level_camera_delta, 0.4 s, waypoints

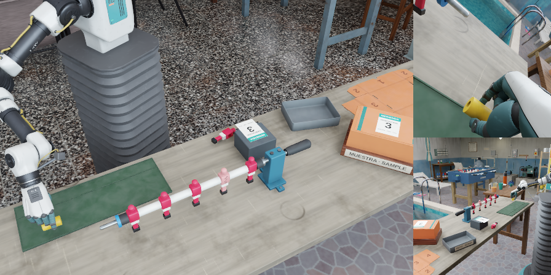R -493 995 730, 0 100 0, 46 0 -89, 13, tips 17 28 124, 15 67 125, 6 45 63, -11 43 56, -22 41 51. Base. Camera 1060, -1 67 74, 100 2 0

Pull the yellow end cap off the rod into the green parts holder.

R491536507500500500487t501514496i502487497m500500500r500500500l501500500 B500500500
